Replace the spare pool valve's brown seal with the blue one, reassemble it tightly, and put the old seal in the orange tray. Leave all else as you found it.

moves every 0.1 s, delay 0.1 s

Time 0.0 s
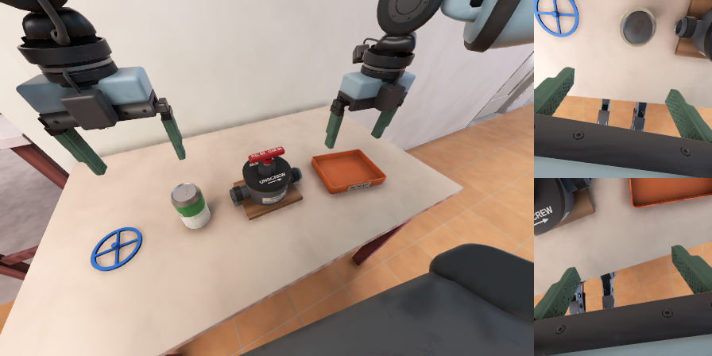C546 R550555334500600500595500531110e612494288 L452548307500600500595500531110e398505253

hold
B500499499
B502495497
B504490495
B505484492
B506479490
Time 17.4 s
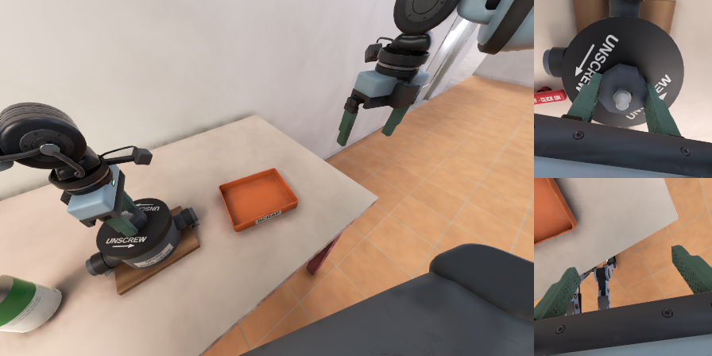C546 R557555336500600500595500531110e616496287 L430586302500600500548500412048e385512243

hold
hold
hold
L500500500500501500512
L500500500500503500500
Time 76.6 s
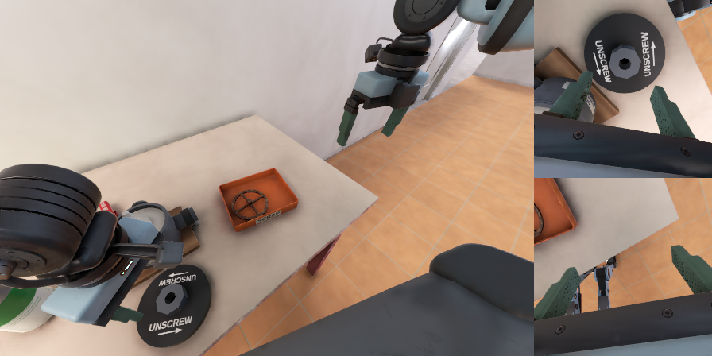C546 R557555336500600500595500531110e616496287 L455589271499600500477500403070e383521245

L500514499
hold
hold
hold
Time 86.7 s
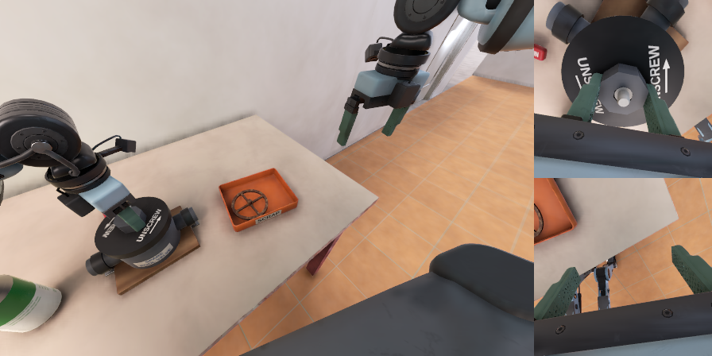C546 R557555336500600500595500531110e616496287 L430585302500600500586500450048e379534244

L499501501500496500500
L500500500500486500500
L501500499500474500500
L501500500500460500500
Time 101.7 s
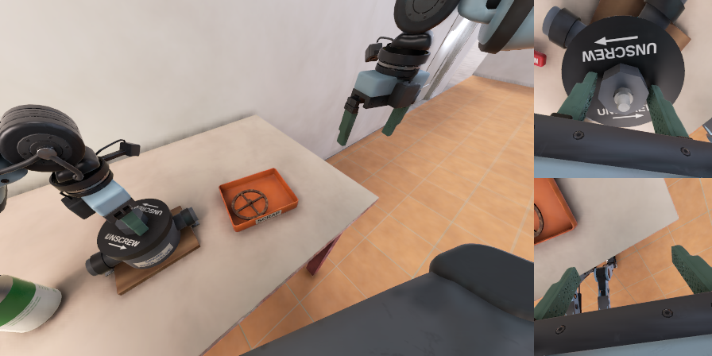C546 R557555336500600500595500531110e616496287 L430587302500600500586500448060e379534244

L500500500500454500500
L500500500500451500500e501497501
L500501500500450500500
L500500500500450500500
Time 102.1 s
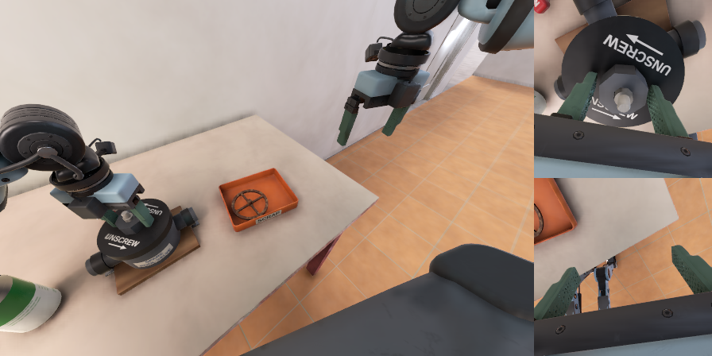C546 R557555336500600500595500531110e616496287 L430587302500600500599500510060e379533244

L500500500500450500500e499496498
L500500500500450500500
L500500500500449500500
L500501500500450500500
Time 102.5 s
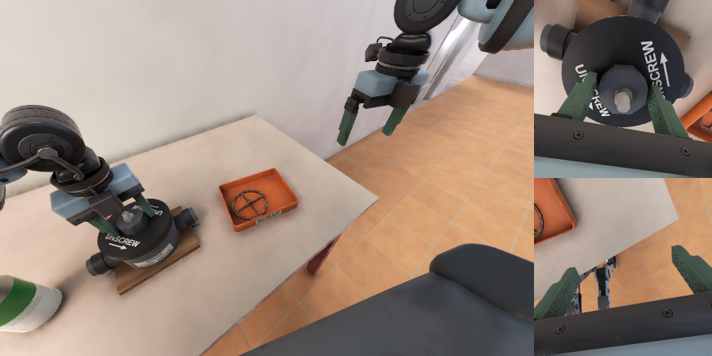C546 R557555336500600500595500531110e616496287 L430587302500600500565500576060e379533244

L500500500500450500500e500496500
L500499500500449500500
L500499500500450500500
L500500500500449500500e501497500
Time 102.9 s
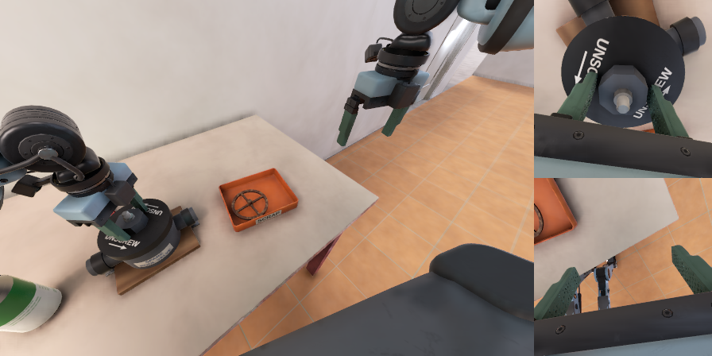C546 R557555336500600500595500531110e616496287 L430587302500600500494500600060e379532243

L500500500500451500500
L500500500500458500500
L500501500499468500500
L500500500500482500500
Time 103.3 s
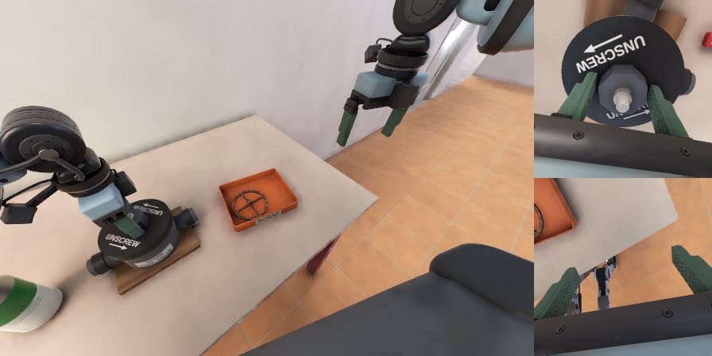C546 R557555337500600500595500531110e616496287 L430588303500600500430500572060e379531244

L500500500500494500500
Le501496500
hold
hold
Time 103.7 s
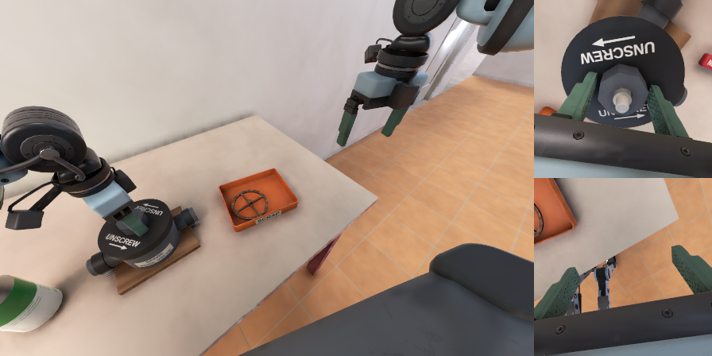C546 R557555337500600500595500531110e616496287 L430588303500600500419500559060e380531244

L500500500500500500460
L500500500500500500460
L500500500500500500460
L500500500500500500490
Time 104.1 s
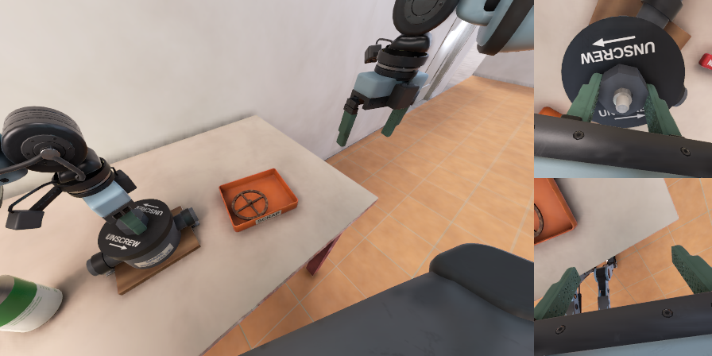C546 R557555337500600500595500531110e616496287 L430588302500600500419500559049e380530244

L500500500500501500490
L500500500500504500490
L500500500500509500500
L500500500500521500500
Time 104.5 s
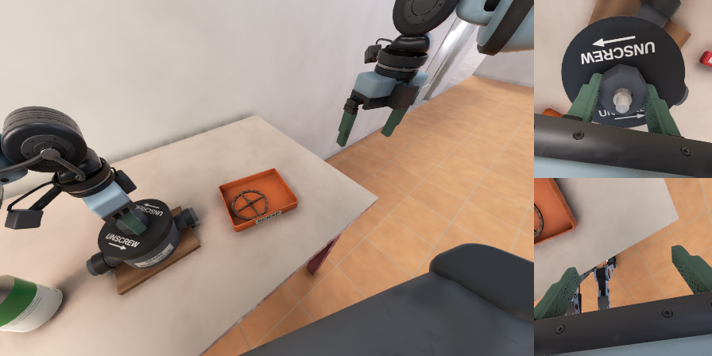C546 R557555337500600500595500531110e616496287 L430588302500600500422500563048e380531244

L500500500500533500500
L500500500500544500500
L500500500500551500500e499502500
L500500500501554500500
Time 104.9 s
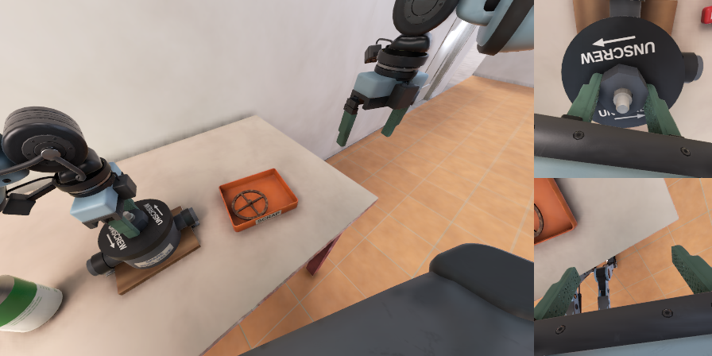C546 R557555337500600500595500531110e616496287 L430588302500600500467500594048e380532244

L500500500500554500500
L500500500500549499500e499500499
L500500500500542499500
L500500500500535499500
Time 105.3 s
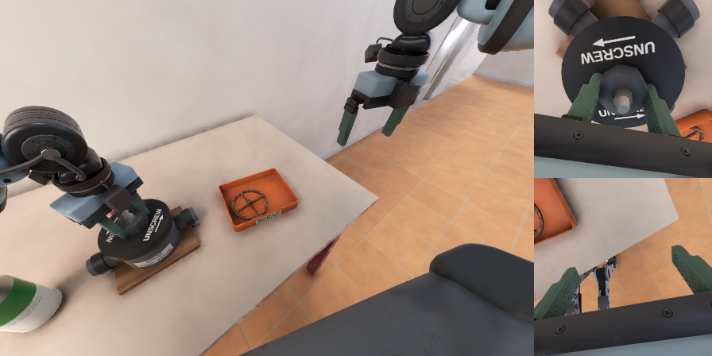C546 R557555336500600500595500531110e616496287 L430588302499600500549500587048e379532244

L500500500500530499500
L500500500500526499500
L500500500500522499500
L500499500500521499500
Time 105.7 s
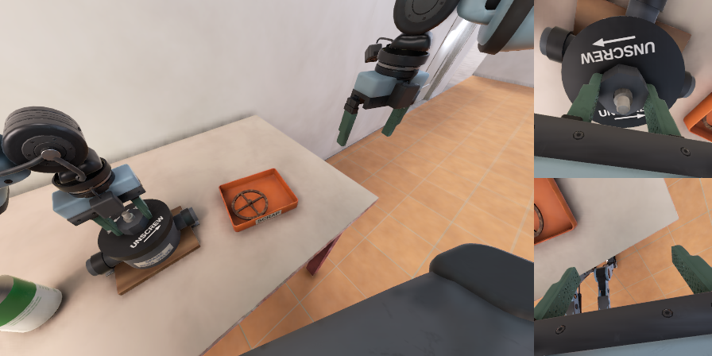C546 R557555336500600500595500531110e616496287 L430588302499600500577501564048e379534244

L500499500500520499500
L500499500500512499500
L500499500500504499500
hold
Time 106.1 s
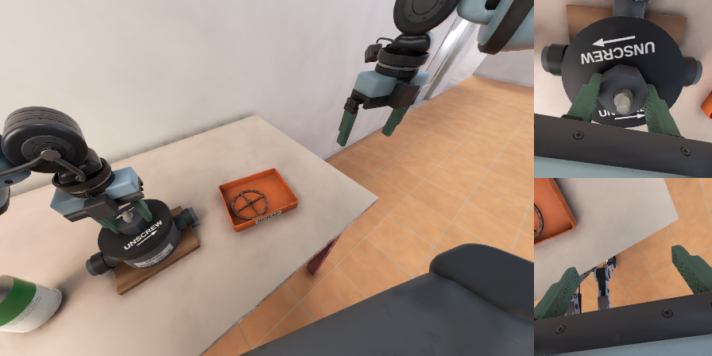C546 R557555336500600500595500531110e616496287 L430588302499600500588501548048e379534244

hold
L500499500500512499500e499497498
Re500501501 L500499500500520499500
L500499500500528499500
L500499500500534499500
L501499498499525500490
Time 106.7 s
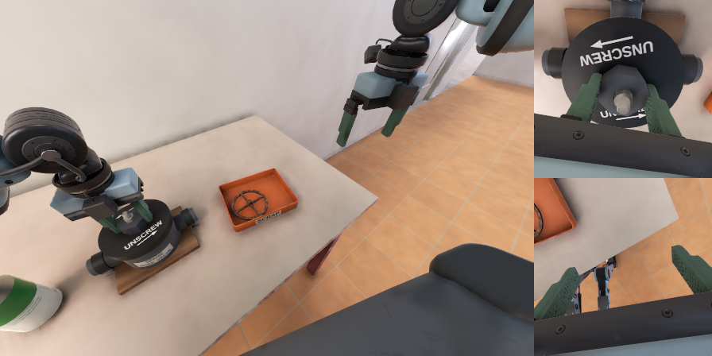C546 R557555336500600500595500531110e616496287 L430588303500600501592500538051e379534244

L501499497500514500490
L501499497500509500490
L501499497500508500490
hold
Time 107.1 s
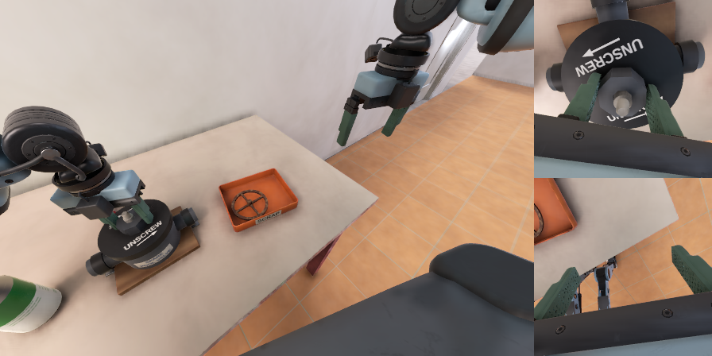C546 R557555336500600500595500531110e616496287 L430588303500600500597500523052e379534244

hold
L501499497499506500518
hold
hold
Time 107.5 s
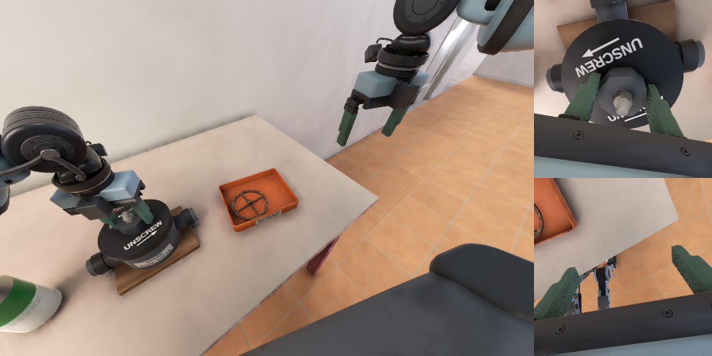C546 R557555336500600500595500531110e616496287 L430588302500600500598500520064e379534244

hold
L500498501500501500500
L500492500500499500500
L500480500500496500500
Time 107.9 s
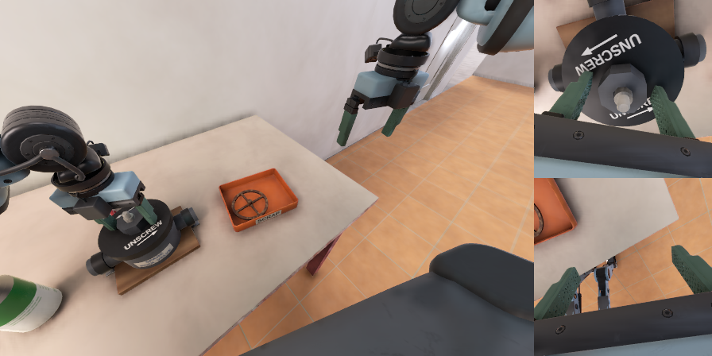C546 R557555336500600500595500531110e616496287 L430587302500600500598500518070e379534244

Re499500500 L499468500500493500500e502482499
L490464505500490500500
L476470512500487500500
L464481518500487500500
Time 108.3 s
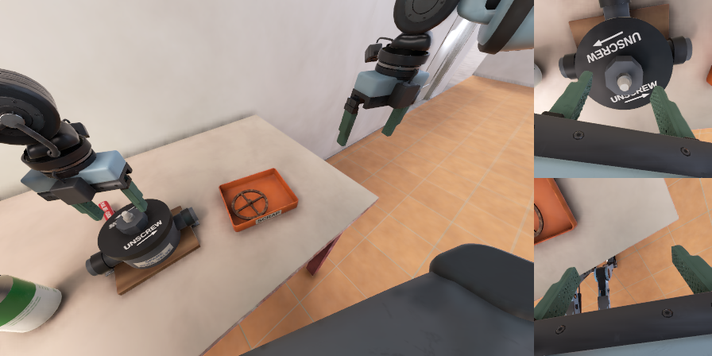C546 R557555336500600500595500531110e616496287 L428575303500600500596500528070e380528243

L457492522500489500500
L454500523500489500500
L454504523500489500500
L457510522500488501500
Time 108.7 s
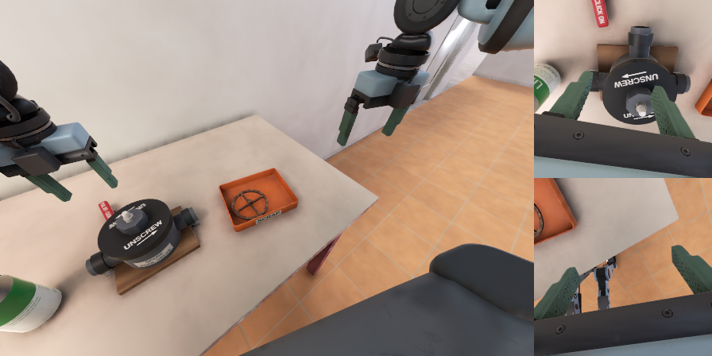C546 R557555336500600500595500531110e616496287 L411570312501600500589500545070e379527242

L462519519500487501500
L469528516501487501500e502508505
L476535512501488501500
L485538508500489500500
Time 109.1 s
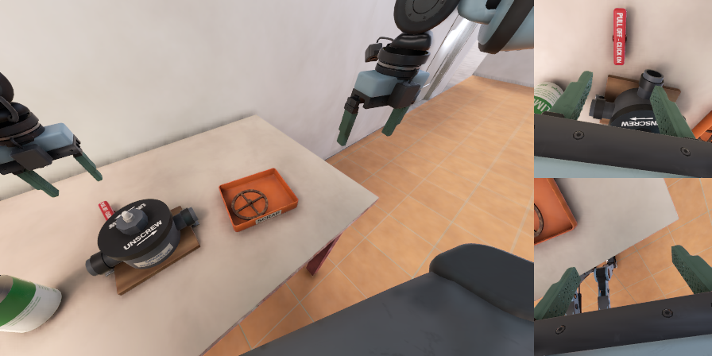C546 R557555336500600500595500531110e616496287 L394578320500600500579500561070e380531244

L491539504500490500500
L496531502501492501500
L498522501501495501500
L500513500500498500500
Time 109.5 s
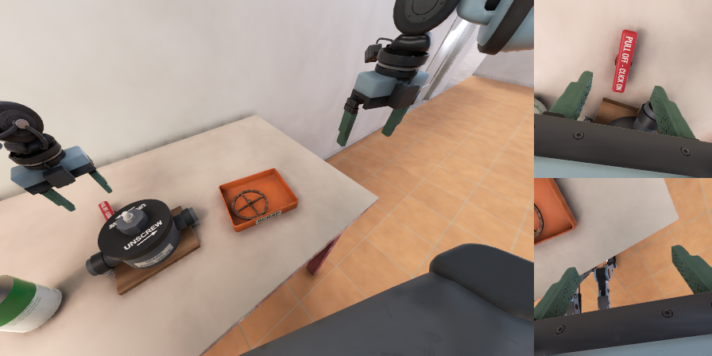C546 R557555336500600500595500531110e616496287 L389595323500600500568500573070e380538246

L500505500
hold
hold
L500506500500500500480
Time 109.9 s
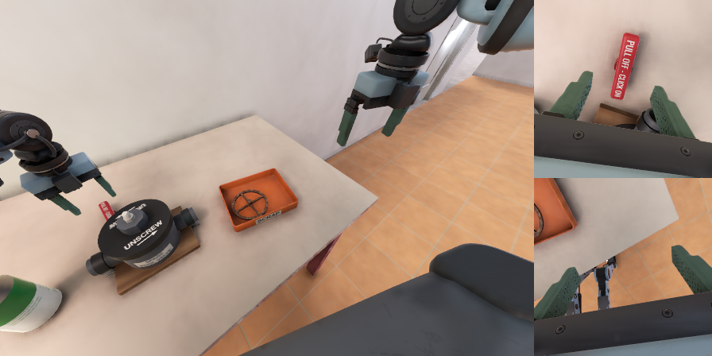C546 R557555336500600500595500531110e616496287 L389597323500600500568500574070e380539246

L500513500
L500523501
L500528501
L500524500
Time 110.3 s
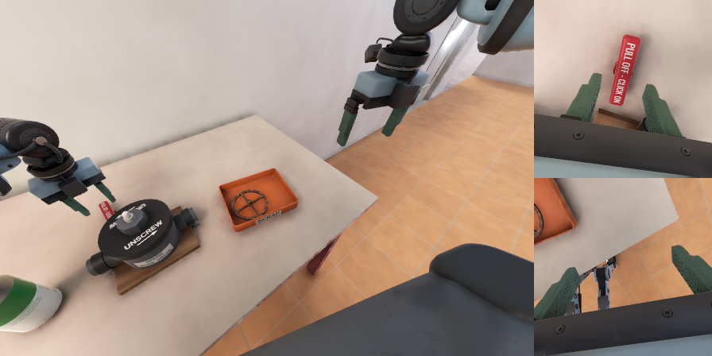C546 R557555336500600500595500531110e616496287 L389602323500600500568500574050e381542246

L500516500
L500508500
hold
hold
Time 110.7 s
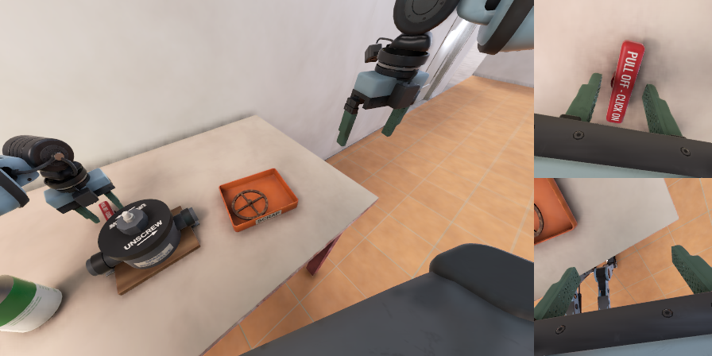C546 R557555336500600500595500531110e616496287 L389610323500600500568500574050e381545247

L500500500500500500460
L499500500500500500460
L499500500500500500460
L500500500500499500465
hold
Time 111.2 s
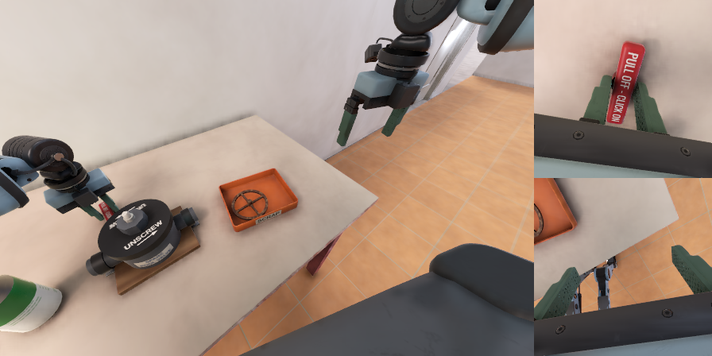C546 R557555336500600500595500531110e616496287 L389610323500600500568500574022e381545247

hold
hold
hold
L500493500
L500485500
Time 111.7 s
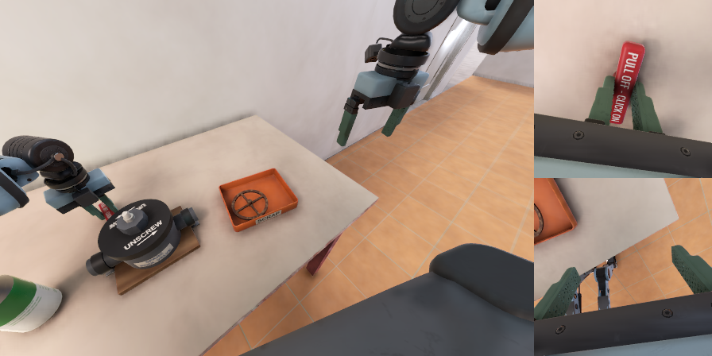C546 R557555336500600500595500531110e616496287 L389610323500600500567500574021e381545247

L500473499500495500500
L501463499500490500500
L503457499500486500500
L505456498500483500500e500477498
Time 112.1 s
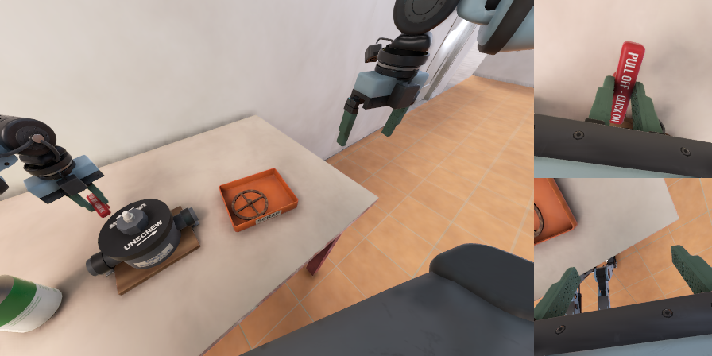C546 R557555336500600500595500531110e616496287 L389597323500600500559500581021e380541246

L506459497500482500500
L508462496500482500500
L510467495499483500500
L512470494499483500500
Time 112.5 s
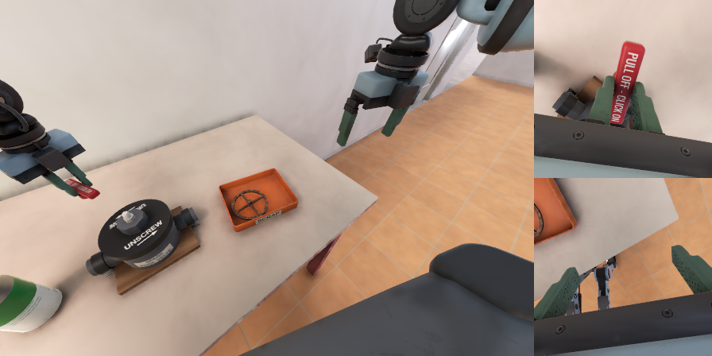C546 R557555336500600500595500531110e616496287 L392579321500600500535500594021e380532245

L514475493500482500500
L516478492500482500500
L518483491500482499500
L520485491500482500500
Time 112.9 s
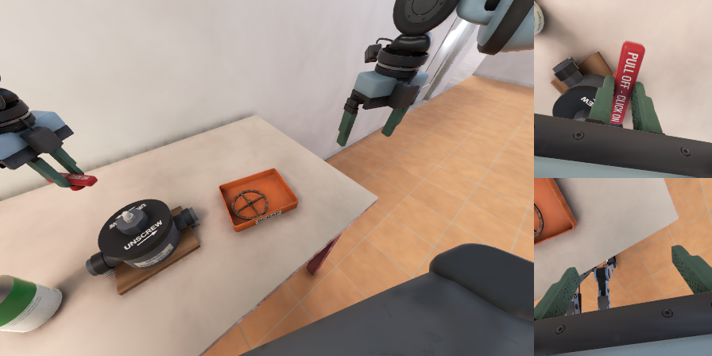C546 R557555336500600500595500531110e616496287 L399569318500600500509500600021e381527244

L522490489500483500500
L525493488500482500500
L528497486500482499500e500492497
L532499484500483499500
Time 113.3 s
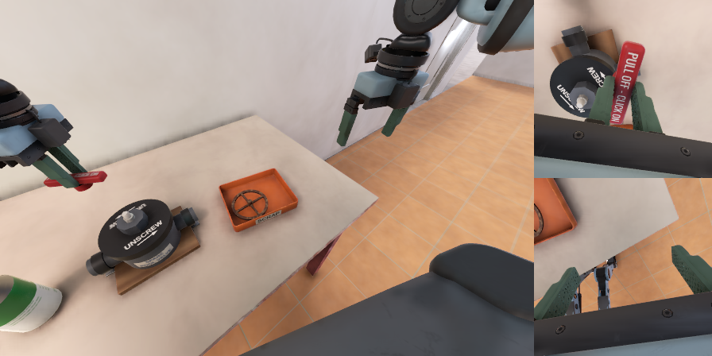C546 R557555336500600500595500531110e616496287 L409564313500600500482500598021e380524242

L535500482500483500500
L537502481499482500500
L533507484499482500500
L526512487500483499500
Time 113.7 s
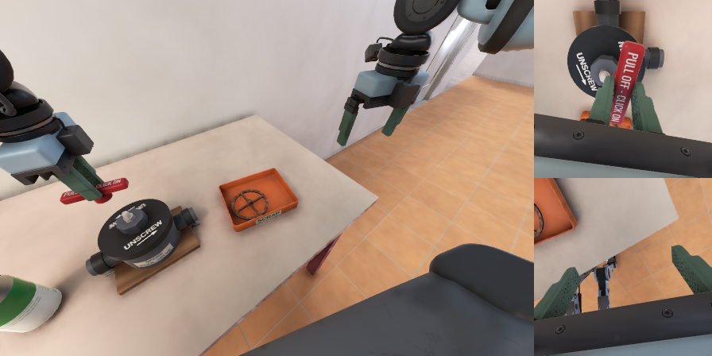C546 R557555336500600500595500531110e616496287 L424565305499600500456500590021e381521242

L515514493500486499500
L505512497500491500500
L501507499500495500500
L500502500
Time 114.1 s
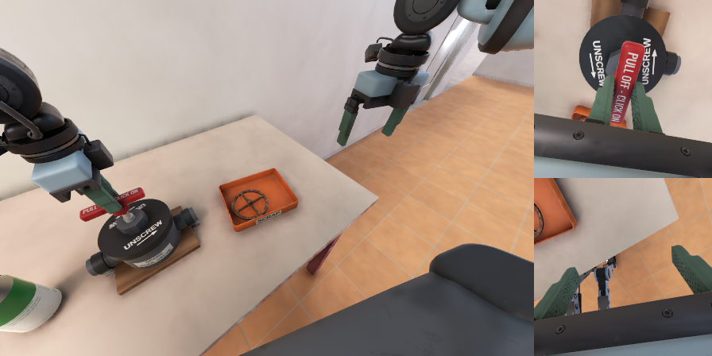C546 R557555336500600500595500531110e616496287 L430570302500600500441500581021e381522243

hold
hold
L500502499
L500503499
L499505499
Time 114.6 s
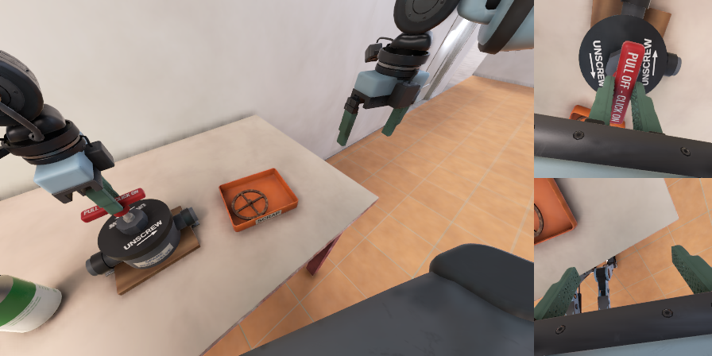C546 R557555336500600500595500531110e616496287 L430571302500600500440500580021e381523243

L499506499500501500500
L500507500
L500507500
L500508500
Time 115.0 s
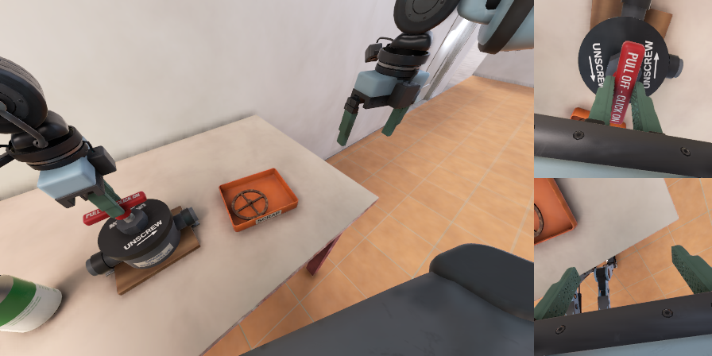C546 R557555336500600500595500531110e616496287 L430573302500600500441500581021e380524243

hold
hold
L500503500
L500499500499499500500
L500498500
